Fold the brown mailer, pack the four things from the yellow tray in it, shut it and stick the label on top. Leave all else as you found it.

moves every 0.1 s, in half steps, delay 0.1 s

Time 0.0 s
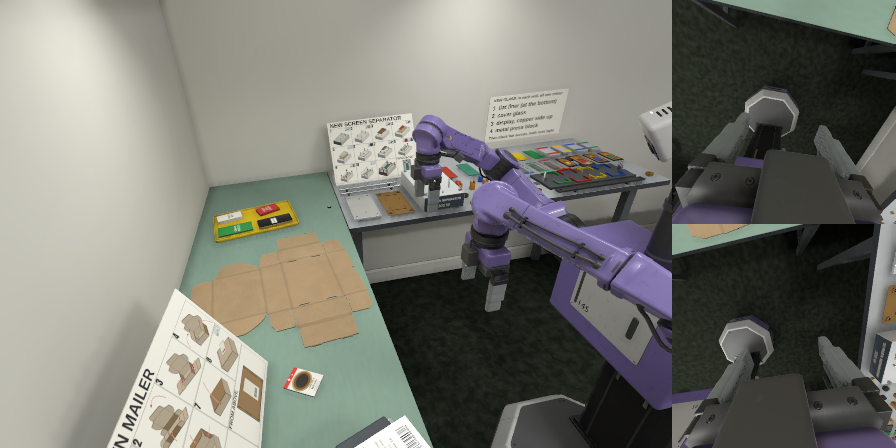C531 R559631499500600500482500598094e624618531 L569636403500600500482500598094e617593335

hold
R500496500 L500496500
R500488500e500490500 L500488500e500490500
R500478500e500478500 L500478500e500476500
R501464498e500464500 L500464500e498462499
R501452498e500452500 L501452498e500450500
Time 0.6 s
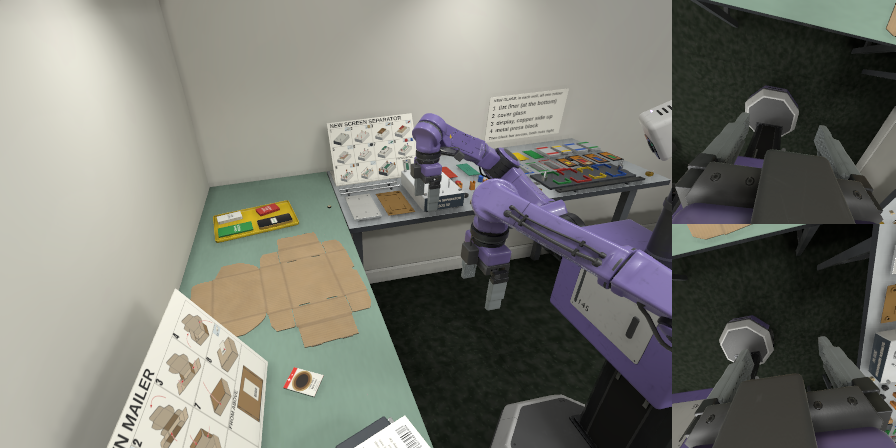C531 R559630499500600500482500598094e624616531 L569635403500600500482500598094e617592335

R501438498e501440498 L501438498e502444501
R500432500e502436497 L501434498e503440502
R500432500e502436497 L500432500e502440504
R500438500e501440498 L500438500e501442503
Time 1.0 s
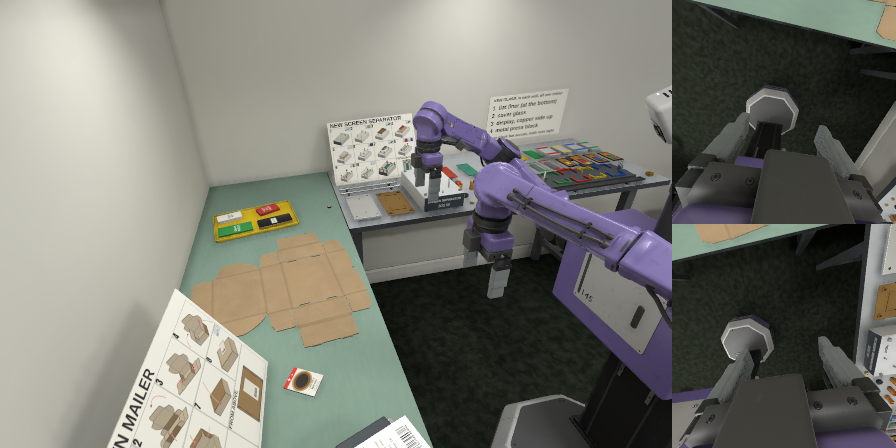C531 R559621499500600500482500598094e624608530 L569625403500600500482500598094e617584336

R500442500e500442500 L500440500e499444502
R500446500e500446500 L500446500e500444500
R500444500e500444500 L500446500e500444500
R500446500e500446500 L500448500e500444500
